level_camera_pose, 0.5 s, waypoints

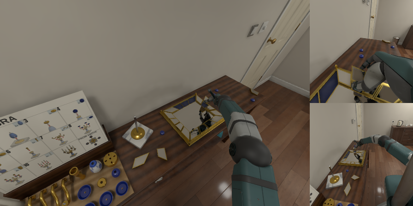R 387 641 656, -37 78 50, 84 5 54, 27, tips 15 18 124, 15 73 125, 7 45 62. Base. Head 57 46. Camera 1514, 0 72 70, 100 0 0
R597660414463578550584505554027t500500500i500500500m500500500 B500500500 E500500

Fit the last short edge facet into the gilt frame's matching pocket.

R597665414462578550584505554011t501511498i501490498
